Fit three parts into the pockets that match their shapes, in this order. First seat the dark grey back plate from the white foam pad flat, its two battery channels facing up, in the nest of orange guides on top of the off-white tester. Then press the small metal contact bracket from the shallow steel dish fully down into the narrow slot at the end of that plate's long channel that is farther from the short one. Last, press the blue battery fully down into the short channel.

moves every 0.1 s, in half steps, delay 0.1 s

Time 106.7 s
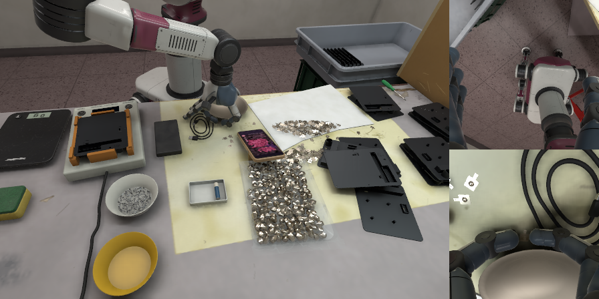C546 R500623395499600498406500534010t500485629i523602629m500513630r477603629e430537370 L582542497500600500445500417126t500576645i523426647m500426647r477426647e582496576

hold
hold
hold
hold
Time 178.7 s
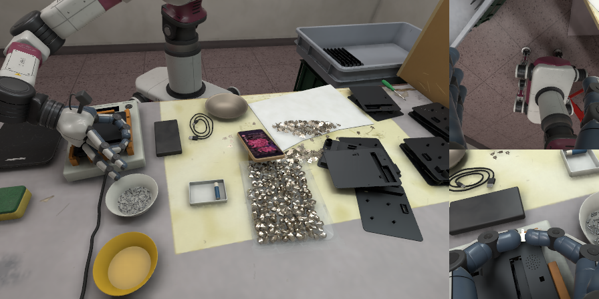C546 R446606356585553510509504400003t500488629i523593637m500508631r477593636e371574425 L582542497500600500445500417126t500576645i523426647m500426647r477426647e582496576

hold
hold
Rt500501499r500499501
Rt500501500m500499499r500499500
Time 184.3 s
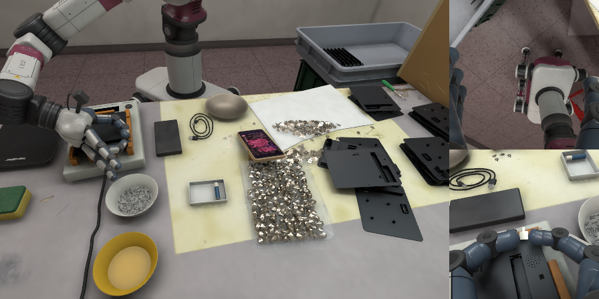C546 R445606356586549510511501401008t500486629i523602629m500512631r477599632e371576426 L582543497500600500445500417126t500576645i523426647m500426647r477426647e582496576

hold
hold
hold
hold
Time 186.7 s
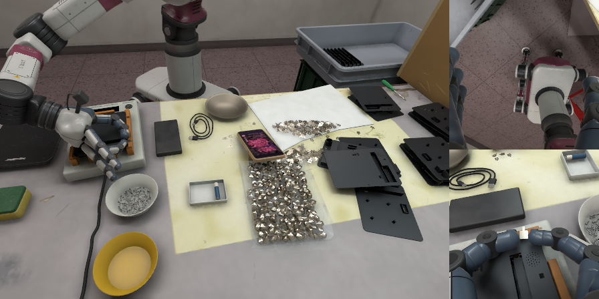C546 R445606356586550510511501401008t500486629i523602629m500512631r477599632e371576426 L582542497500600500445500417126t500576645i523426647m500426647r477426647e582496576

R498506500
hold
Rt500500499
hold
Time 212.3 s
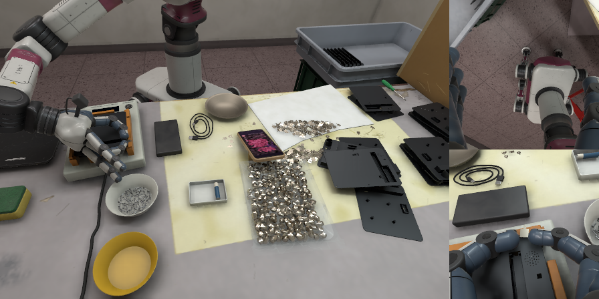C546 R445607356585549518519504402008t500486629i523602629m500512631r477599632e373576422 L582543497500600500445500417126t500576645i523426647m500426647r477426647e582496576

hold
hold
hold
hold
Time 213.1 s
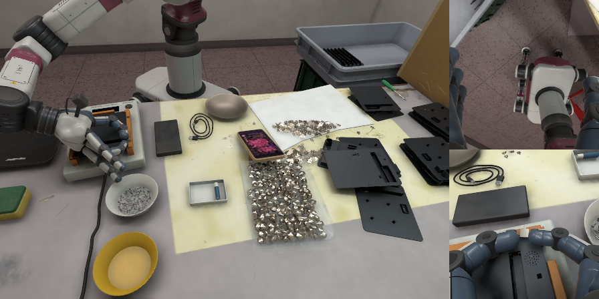C546 R445607356585549518519504402008t500486629i523602629m500512631r477599632e373576422 L582543497500600500445500417126t500576645i523426647m500426647r477426647e582496576

hold
hold
hold
hold
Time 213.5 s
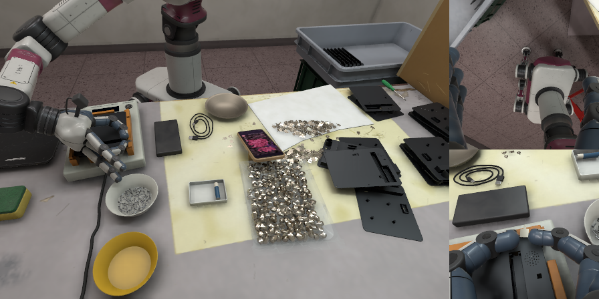C546 R445607356585549518519504402008t500486629i523602629m500512631r477599632e373576422 L582543497500600500445500417126t500576645i523426647m500426647r477426647e582496576

R498498498
hold
hold
hold
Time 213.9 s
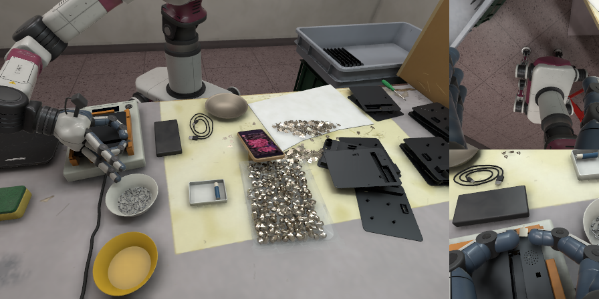C546 R444607356585549518519504402008t500486629i523602629m500512631r477599632e373576422 L582543497500600500445500417126t500576645i523426647m500426647r477426647e582496576

hold
hold
hold
hold
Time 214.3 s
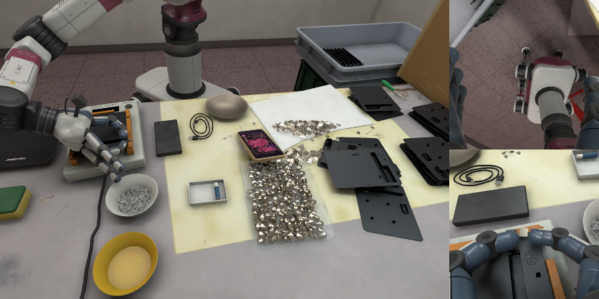C546 R444607356585549518519504402008t500486629i523602629m500512631r477599632e373576422 L582543497500600500445500417126t500576645i523426647m500426647r477426647e582496576

hold
hold
hold
hold
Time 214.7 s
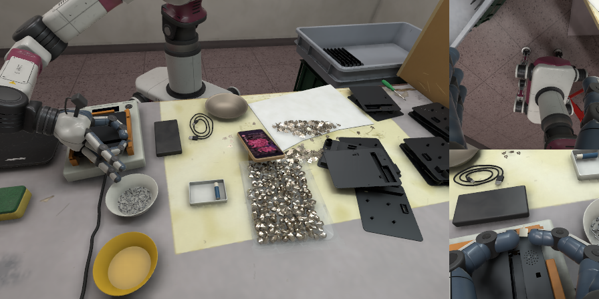C546 R444607356585549518519504402008t500486629i523602629m500512631r477599632e373576422 L582543497500600500445500417126t500576645i523426647m500426647r477426647e582496576

hold
hold
hold
hold
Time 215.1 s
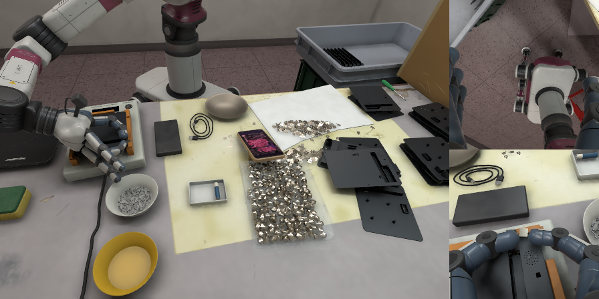C546 R444607356585549518519504402008t500486629i523602629m500512631r477599632e373576422 L582543497500600500445500417126t500576645i523426647m500426647r477426647e582496576

hold
hold
hold
hold
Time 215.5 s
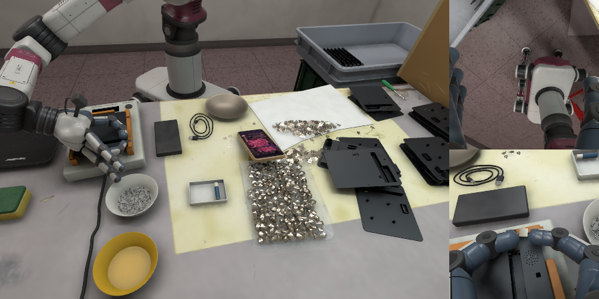C546 R444607356585549518519504402008t500486629i523602629m500512631r477599632e373576422 L582543497500600500445500417126t500576645i523426647m500426647r477426647e582496576

hold
hold
hold
hold
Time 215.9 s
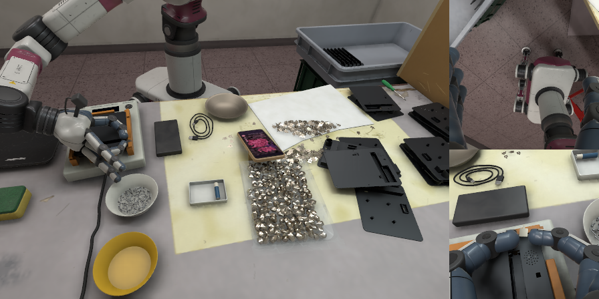C546 R444607356585549518519504402008t500486629i523602629m500512631r477599632e373576422 L582543497500600500445500417126t500576645i523426647m500426647r477426647e582496576

hold
hold
hold
hold
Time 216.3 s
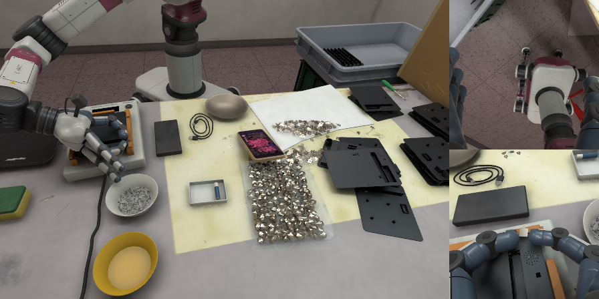C546 R444607356585549518519504402008t500486629i523602629m500512631r477599632e373576422 L582543497500600500445500417126t500576645i523426647m500426647r477426647e582496576

hold
hold
hold
hold
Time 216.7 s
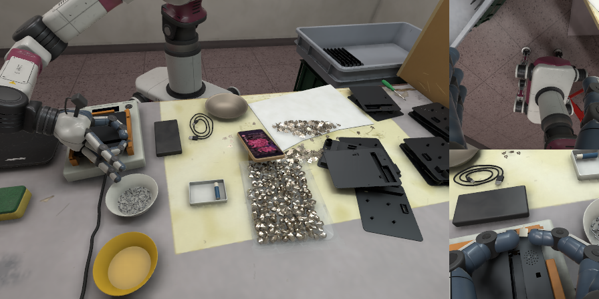C546 R444607356585549518519504402008t500486629i523602629m500512631r477599632e373576422 L582543497500600500445500417126t500576645i523426647m500426647r477426647e582496576

hold
hold
hold
hold
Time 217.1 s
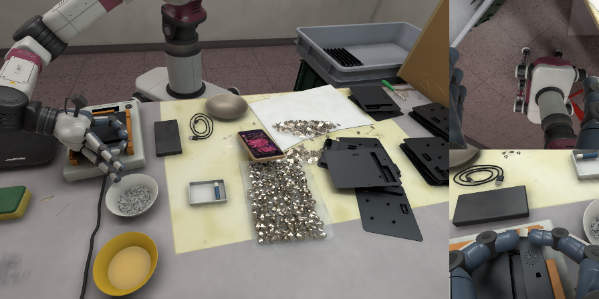C546 R444607356585549518519504402008t500486629i523602629m500512631r477599632e373576422 L582543497500600500445500417126t500576645i523426647m500426647r477426647e582496576

hold
hold
hold
hold
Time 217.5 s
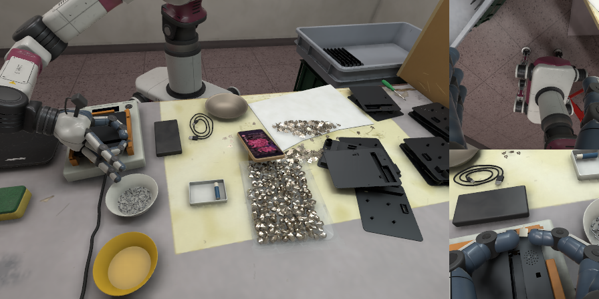C546 R444607356585549518519504402008t500486629i523602629m500512631r477599632e373576422 L582543497500600500445500417126t500576645i523426647m500426647r477426647e582496576

hold
hold
hold
hold
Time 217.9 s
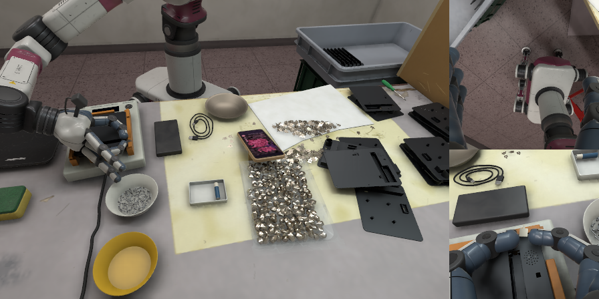C546 R444607356585549518519504402008t500486629i523602629m500512631r477599632e373576422 L582543497500600500445500417126t500576645i523426647m500426647r477426647e582496576

hold
hold
hold
hold
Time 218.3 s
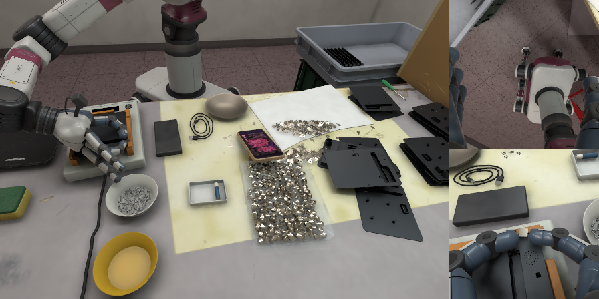C546 R444607356585549518519504402008t500486629i523602629m500512631r477599632e373576422 L582543497500600500445500417126t500576645i523426647m500426647r477426647e582496576

hold
hold
hold
hold
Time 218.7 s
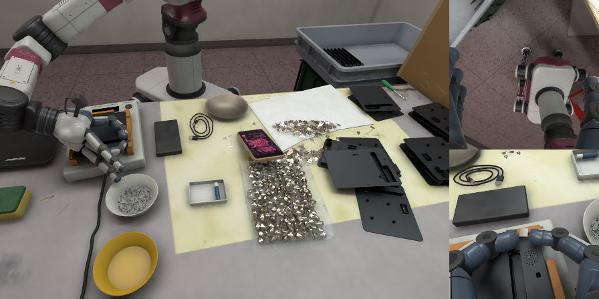C546 R444607356585549518519504402008t500486629i523602629m500512631r477599632e373576422 L582543497500600500445500417126t500576645i523426647m500426647r477426647e582496576

hold
R502498500
R502496500
R502496500
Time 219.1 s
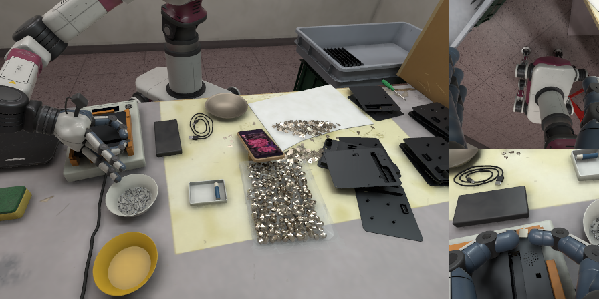C546 R445606356585549518519504402008t500486629i523602629m500512631r477599632e373576422 L582543497500600500445500417126t500576645i523426647m500426647r477426647e582496576

hold
R500500500
R498502500
R498504500
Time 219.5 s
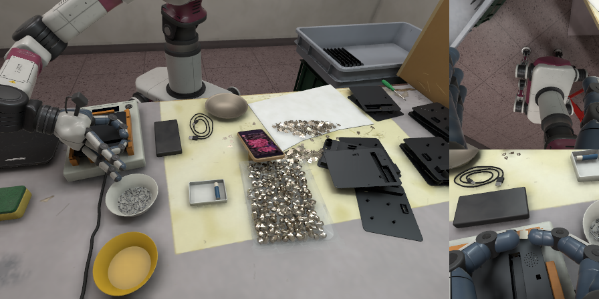C546 R445606356585549518519504402008t500486629i523602629m500512631r477599632e373576422 L582543497500600500445500417126t500576645i523426647m500426647r477426647e582496576

hold
R500502500
hold
hold
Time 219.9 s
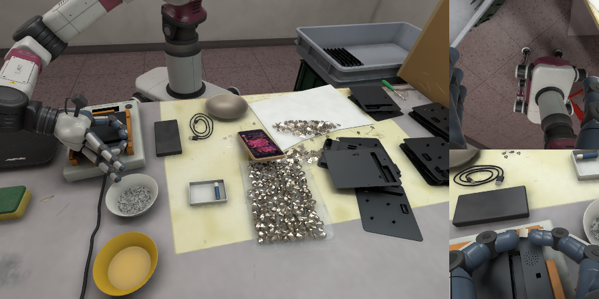C546 R445607356585549518519504402008t500486629i523602629m500512631r477599632e373576422 L582543497500600500445500417126t500576645i523426647m500426647r477426647e582496576

hold
hold
hold
hold
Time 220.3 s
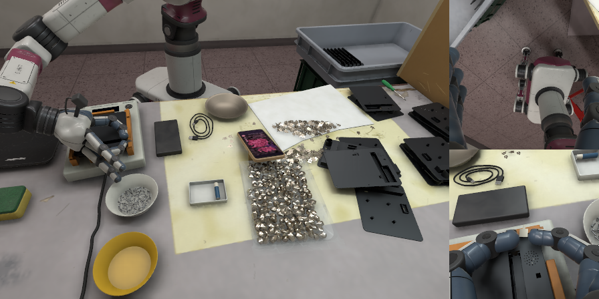C546 R445607356585549518519504402008t500486629i523602629m500512631r477599632e373576422 L582543497500600500445500417126t500576645i523426647m500426647r477426647e582496576

hold
hold
hold
hold
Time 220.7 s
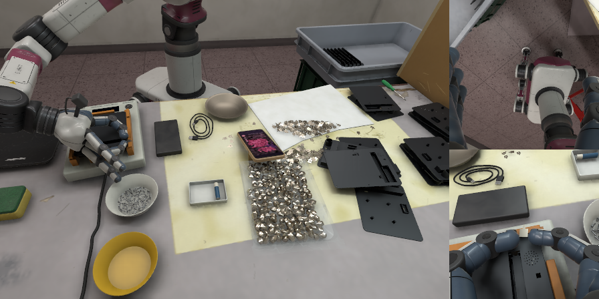C546 R445607356585549518519504402008t500486629i523602629m500512631r477599632e373576422 L582543497500600500445500417126t500576645i523426647m500426647r477426647e582496576

hold
hold
Rt500501500m500499500r500503497
Rt500505500m500495500
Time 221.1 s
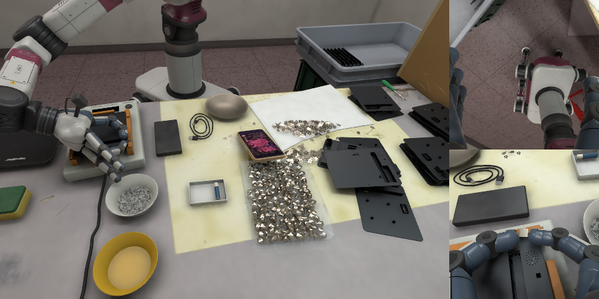C546 R445607356585549518519504402008t500486629i523602629m500512631r477599632e373576422 L582543497500600500445500417126t500576645i523426647m500426647r477426647e582496576

hold
Rm500495500
Rt500500499m500498499
Rt500501499i500497503m500496497r500502498
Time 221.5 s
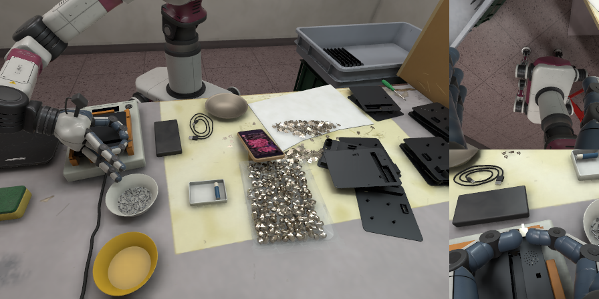C546 R444607356585549518519504402003t500489629i523602629m500509632r477598633e373576422 L582543497500600500445500417126t500576645i523426647m500426647r477426647e582496576

Ri500494505r500501500
Rt500502498i500494505m500495497r500499500
Rm500496498r500499500
Ri500496503r500496503
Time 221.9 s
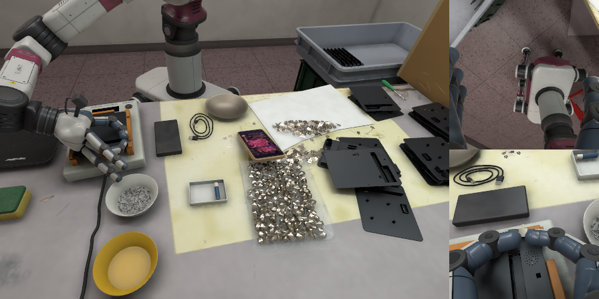C546 R445607356585549518519504402003t500488629i523596634m500509631r477596634e373576422 L582543497500600500445500417126t500576645i523426647m500426647r477426647e582496576

Rt500503499i500496503r500495504
hold
hold
hold
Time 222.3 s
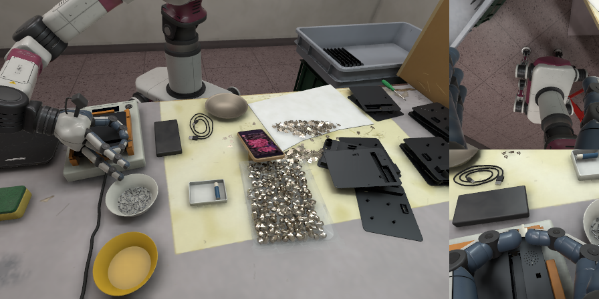C546 R445607356585549518519504402003t500488629i523593637m500509631r477592638e373576422 L582543497500600500445500417126t500576645i523426647m500426647r477426647e582496576

hold
hold
hold
hold
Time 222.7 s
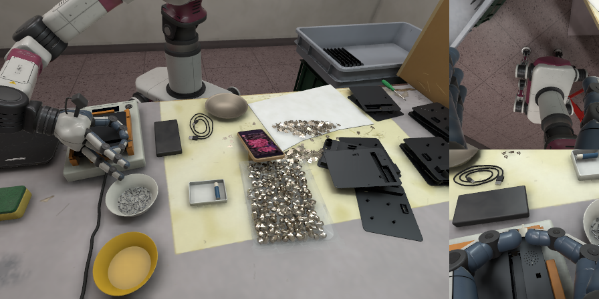C546 R445607356585549518519504402003t500488629i523593637m500509631r477592638e373576422 L582543497500600500445500417126t500576645i523426647m500426647r477426647e582496576

hold
hold
hold
hold
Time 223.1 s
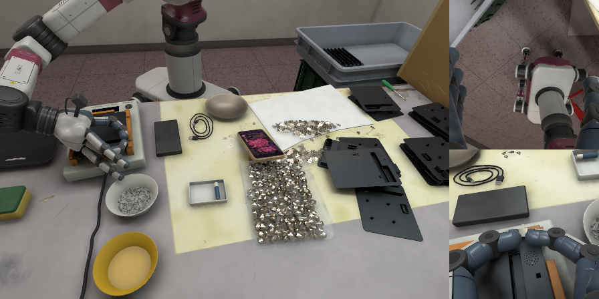C546 R445607356585549518519504402003t500488629i523593637m500509631r477592638e373576422 L582543497500600500445500417126t500576645i523426647m500426647r477426647e582496576

hold
hold
hold
R500492500498500508500
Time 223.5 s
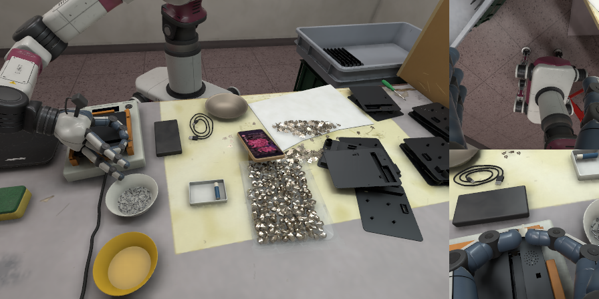C546 R444607356585550518519504402003t500488629i523593637m500509631r477592638e373576422 L582543497500600500445500417126t500576645i523426647m500426647r477426647e582496576

R500486500497498516500
R500486500492496530500
R500490502490496539500
R498492502487494545500
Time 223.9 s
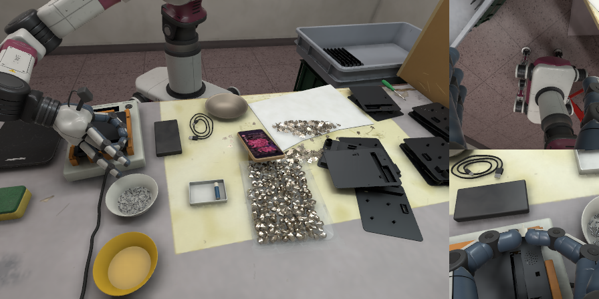C546 R444604356571569517521502402003t500488629i523593637m500509631r477592638e371569420 L582543497500600500445500417126t500576645i523426647m500426647r477426647e582496576

R498492502485494547500
R498494502485492549500
R500494502487494549500
R500496502487494549500
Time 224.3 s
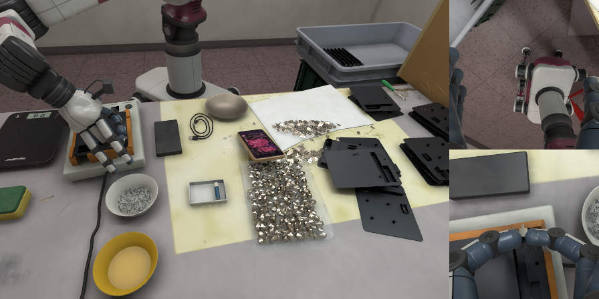C546 R443604356546588512524501403003t500488629i523593637m500509631r477592638e370558414 L582543497500600500445500417126t500576645i523426647m500426647r477426647e582496576

R498496504487494549500
R498498504487494549500
R500500504487496549500
R500502502485498549500
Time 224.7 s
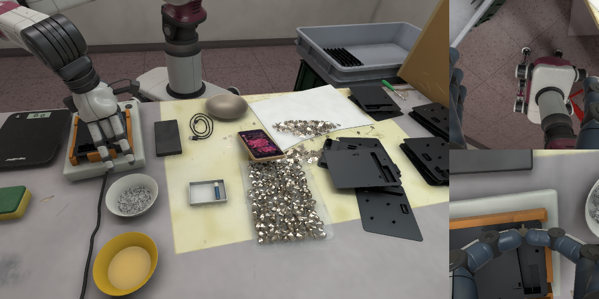C546 R442604357508600503528501404003t500488629i523593637m500509631r477592638e373549405 L582543497500600500445500417126t500576645i523426647m500426647r477426647e582496576

R500502502485498549500
R498502504487498547500
R498502504487498547500
R500502504487500549500
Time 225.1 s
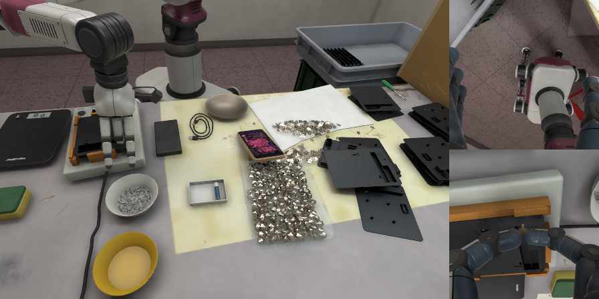C546 R441604357479598494528501404003t500488629i523593637m500509631r477592638e381543395 L582543497500600500445500417126t500576645i523426647m500426647r477426647e582496576

R500504504487500549500
R500506502487498541500
R500508500490498531500
R500504500495500518500
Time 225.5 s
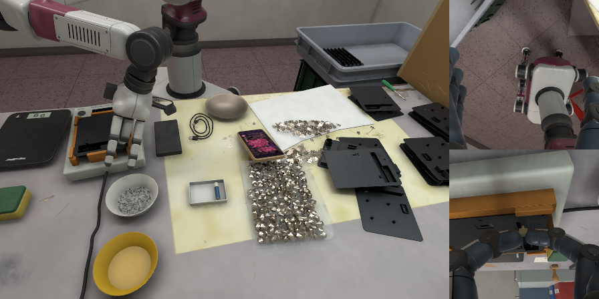C546 R440605358450585486529501404003t500488629i523593637m500509631r477592638e393539385 L582542497500600500445500417126t500576645i523426647m500426647r477426647e582496576

R502502500
hold
hold
hold
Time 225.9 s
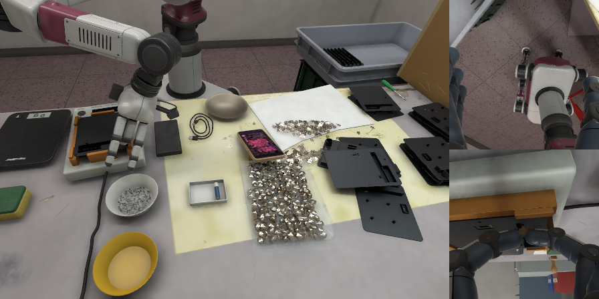C546 R440605358449585486528501404003t500488629i523593637m500509631r477592638e394539384 L582543497500600500445500417126t500576645i523426647m500426647r477426647e582496576

hold
hold
hold
hold
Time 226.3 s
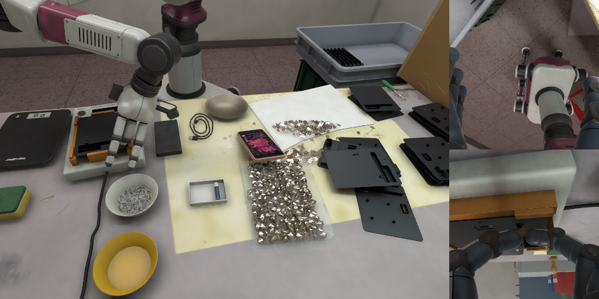C546 R440605358449585486528501404003t500488629i523593637m500509631r477592638e394539384 L582543497500600500445500417126t500576645i523426647m500426647r477426647e582496576

hold
hold
hold
hold
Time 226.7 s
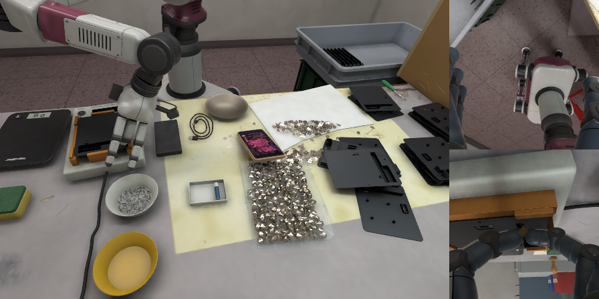C546 R440605358449585486528501404003t500488629i523593637m500509631r477592638e394539384 L582543497500600500445500417126t500576645i523426647m500426647r477426647e582496576

hold
hold
hold
hold
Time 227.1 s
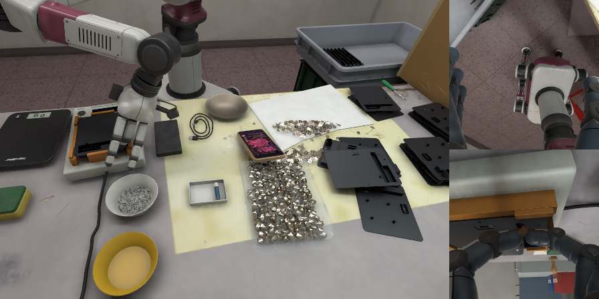C546 R440605358449585486528501404003t500488629i523593637m500509631r477592638e394539384 L582543497500600500445500417126t500576645i523426647m500426647r477426647e582496576

hold
hold
hold
hold
